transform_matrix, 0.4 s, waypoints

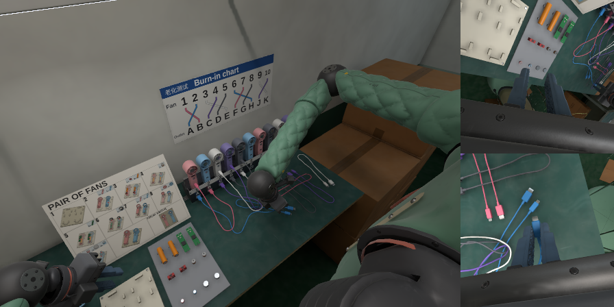R 460 -48 115, -4 -47 -88, -100 6 1, 11. L 487 515 254, 14 -48 -87, 24 -83 50, 24. Base. Camera 122 372 842, 64 -40 -66, -57 -82 -5
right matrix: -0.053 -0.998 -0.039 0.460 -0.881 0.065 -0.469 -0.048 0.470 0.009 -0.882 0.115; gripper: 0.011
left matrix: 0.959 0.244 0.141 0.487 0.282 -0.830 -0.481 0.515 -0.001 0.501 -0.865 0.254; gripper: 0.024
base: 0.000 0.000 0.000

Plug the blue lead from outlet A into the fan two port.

right matrix: 0.378 -0.904 0.201 0.540 -0.799 -0.428 -0.421 -0.003 0.467 -0.001 -0.884 0.134; gripper: 0.000
left matrix: 0.959 0.244 0.142 0.486 0.282 -0.830 -0.481 0.514 0.001 0.501 -0.865 0.255
